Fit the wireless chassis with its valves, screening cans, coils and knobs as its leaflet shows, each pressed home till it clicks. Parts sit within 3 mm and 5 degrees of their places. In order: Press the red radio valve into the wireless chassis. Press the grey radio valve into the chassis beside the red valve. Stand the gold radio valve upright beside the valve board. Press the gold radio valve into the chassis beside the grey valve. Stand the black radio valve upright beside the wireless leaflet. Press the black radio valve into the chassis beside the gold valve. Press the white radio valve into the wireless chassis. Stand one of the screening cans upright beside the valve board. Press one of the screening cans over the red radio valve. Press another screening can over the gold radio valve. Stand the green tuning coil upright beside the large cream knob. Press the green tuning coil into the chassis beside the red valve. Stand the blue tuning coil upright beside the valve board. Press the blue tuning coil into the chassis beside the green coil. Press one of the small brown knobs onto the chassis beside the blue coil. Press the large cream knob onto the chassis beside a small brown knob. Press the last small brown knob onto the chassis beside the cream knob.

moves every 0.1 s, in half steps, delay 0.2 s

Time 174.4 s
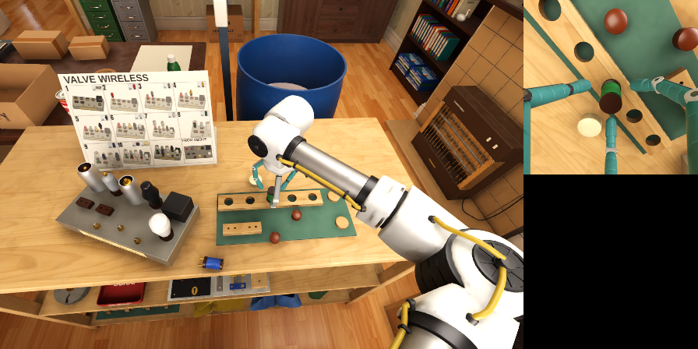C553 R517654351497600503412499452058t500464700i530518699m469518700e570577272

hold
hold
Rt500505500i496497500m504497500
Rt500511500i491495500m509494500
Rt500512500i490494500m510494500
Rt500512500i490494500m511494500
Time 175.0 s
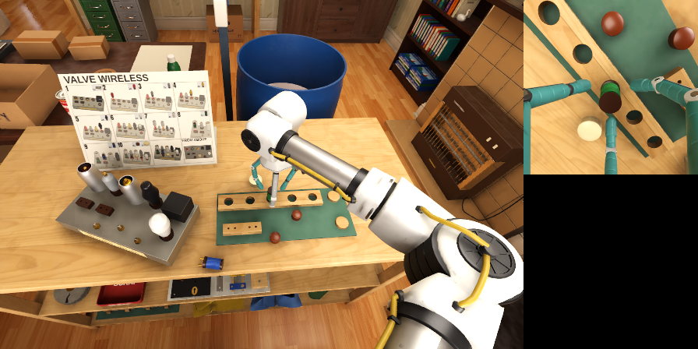C553 R517654351500600500411500454057t500465700i530517699m470518700e568577274

Rt500512500i490494500m510494500
Rt500512500i490494500m510494500
Rt500503499i495498499m505497499
Rt500509496i487492494m514492494
Rt500516492i478487489m522487489
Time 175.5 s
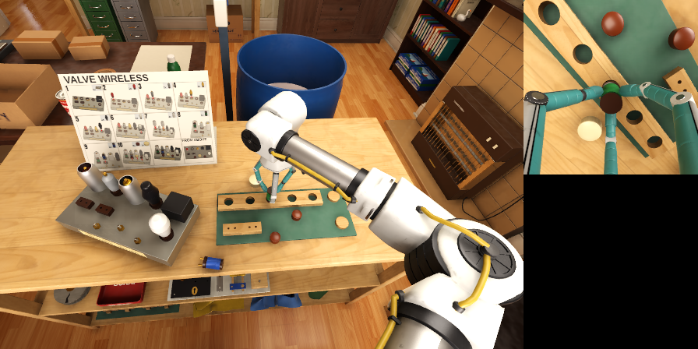C553 R517654351500600500411500454024t500482700i517509700m483510700e568577274

Rt500518493i477487489m524487489
R499486498
R499464498499500498500m523487490
R492434497499496498500
R476404495499490498500
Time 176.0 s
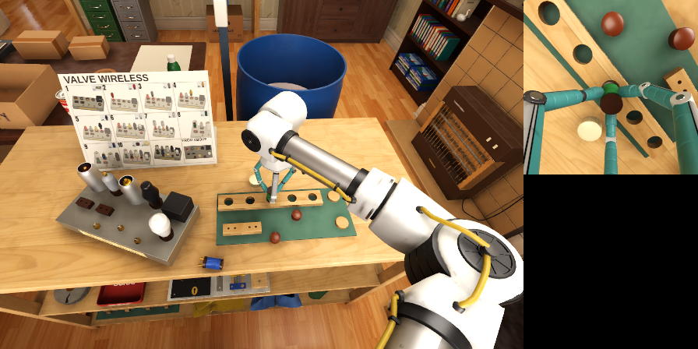C553 R517654351500600500411500454022t500483698i515509699m485509699e568577274

R451386493500480500500
R418380488500466500500
R387388486500454500500
R364400483500444500500
R350416481499438498500e417452556
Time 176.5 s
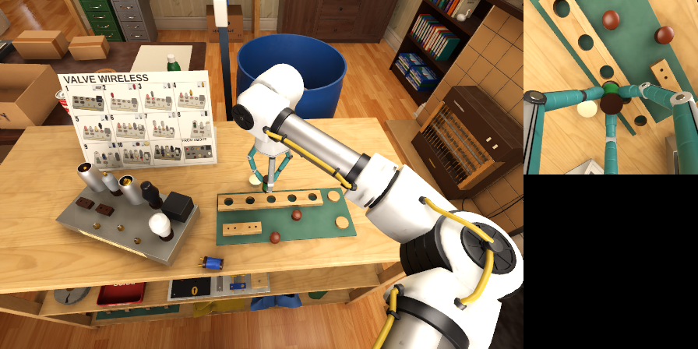C553 R511638351500600500416500446022t500483698i515509699m485509699e565574276

R343430480500436500500e409448557
R335440478500432500500
R334450479500432500500
R331458478500430500500
R329466479498430501500e380470546
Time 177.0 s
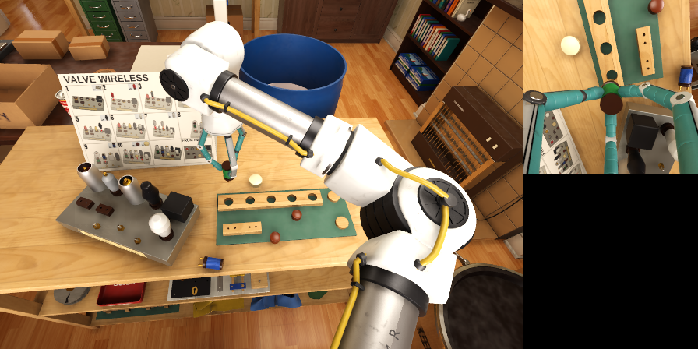C553 R483621348501600500444501417022t500483698i515509699m485509699e550565287

R328472477499428503500
R328480477499428503500
R326484478501428502500
R326492478501428502500e358490525
R326498478501428502500e352490517
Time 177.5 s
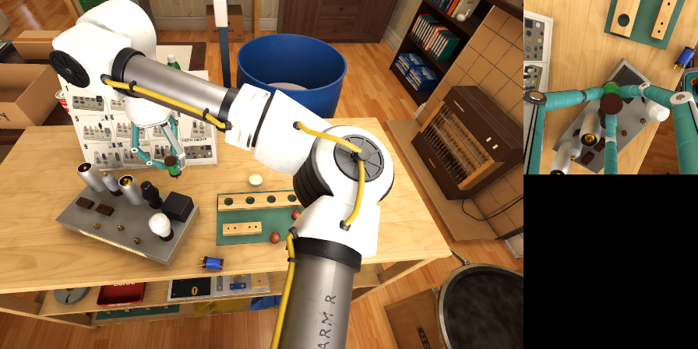C553 R450615345501600499488499401022t500483698i515509699m485509699e526559297

R326504478501428502500
R329512479501430502500
R331522478501430502500
R338536479501432502500e345518485
R349554479503436501500
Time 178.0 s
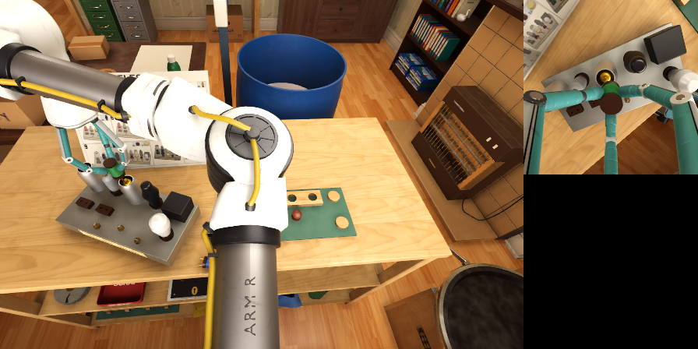C553 R416615342501600499536499407022t500483698i515509699m485509699e496558300

R372570482503446501500t500516495i477488491m523486490
R409586487503462501500
R446592491501476502500
R476586495
R492566497
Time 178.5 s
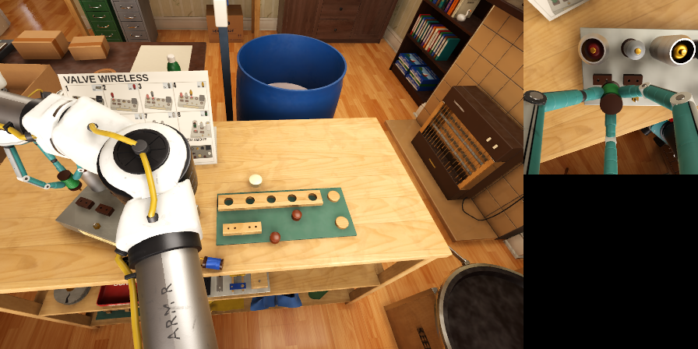C553 R390624339501600499568499427022t500483698i515509699m484509699e469563296

R500540496
hold
R500504496
hold
hold
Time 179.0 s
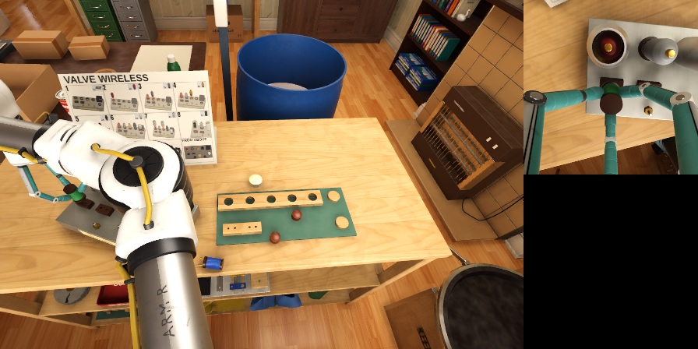C553 R385639338500600499573499432022t500483698i515509699m484509699e468570297

R499498498499500498500
R499498498497500497500
R499500498
R499502498
R500502496499500498500m524487489
R500504496
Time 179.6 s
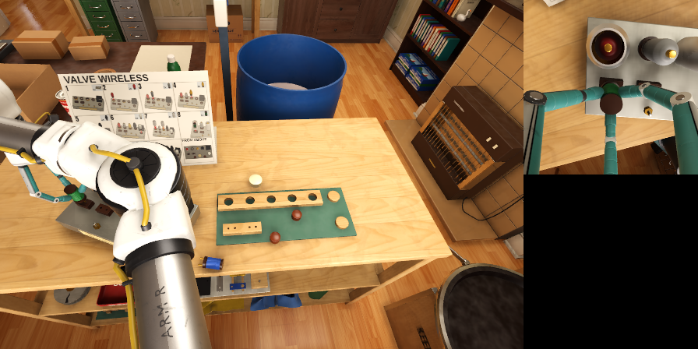C553 R385639339501600498573498432022t500483698i515509699m484509699e466570297

R500506496
R498508496
R498512496
R500514496e497504499
R500518496
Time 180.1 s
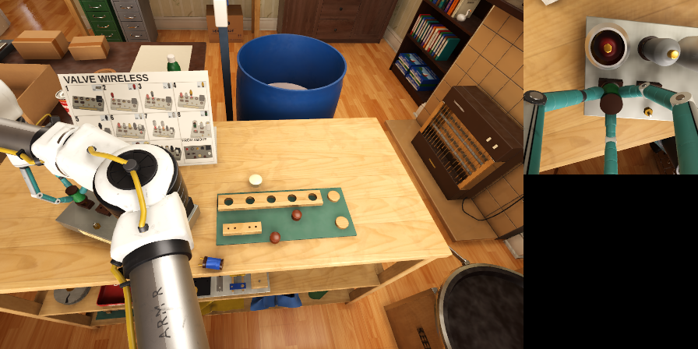C553 R385640339502600498573497432022t500483698i515509699m484509699e466571296

R501520497
R501520497
R501524497
R499524498
hold
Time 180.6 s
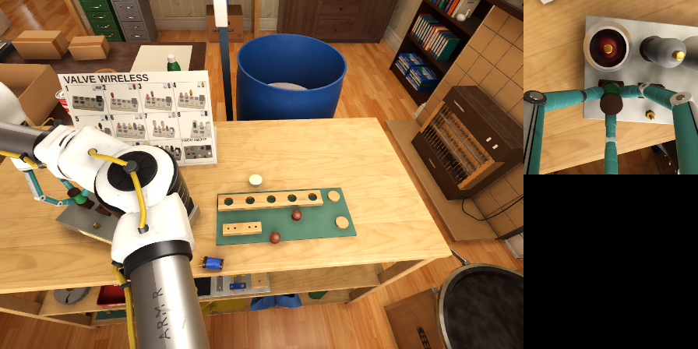C553 R385643339502600498573498432022t500483698i515509699m485509698e466572296

hold
Rt500517494i478487491m523486491
hold
hold
R501510497
